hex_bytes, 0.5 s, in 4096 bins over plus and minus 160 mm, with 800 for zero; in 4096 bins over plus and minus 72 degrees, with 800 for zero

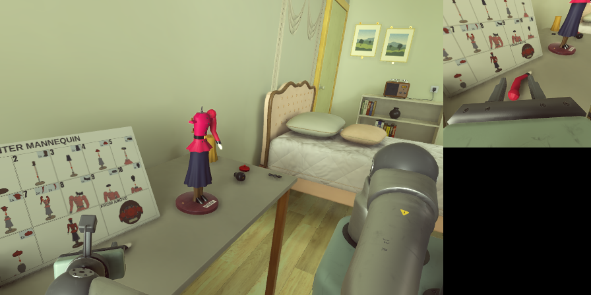R -231 404 526, -23 34 91, 96 -6 26, 46. Base. Camera 487, 2 29 96, 100 -7 0

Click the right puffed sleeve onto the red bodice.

6E775D7A479C72888E957800800800
